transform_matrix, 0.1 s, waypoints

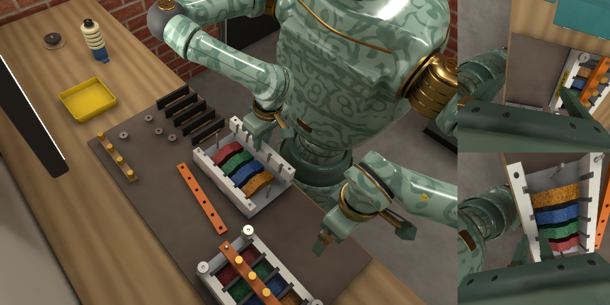R 336 -7 903, 3 0 -100, 100 -1 3, 20. L 404 282 956, 0 0 -100, 100 -1 0, 110. Base. Camera 737 325 1597, -37 -43 -82, -76 65 1
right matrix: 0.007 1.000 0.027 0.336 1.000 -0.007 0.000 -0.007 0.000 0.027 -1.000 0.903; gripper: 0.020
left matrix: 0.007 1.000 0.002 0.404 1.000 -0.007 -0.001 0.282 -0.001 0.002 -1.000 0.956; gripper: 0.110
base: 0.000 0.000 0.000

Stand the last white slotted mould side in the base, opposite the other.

right matrix: 0.007 1.000 0.002 0.337 1.000 -0.007 0.000 -0.007 0.000 0.003 -1.000 0.870; gripper: 0.012
left matrix: 0.006 1.000 -0.001 0.404 1.000 -0.006 0.002 0.282 0.002 -0.001 -1.000 0.955
base: 0.000 0.000 0.001
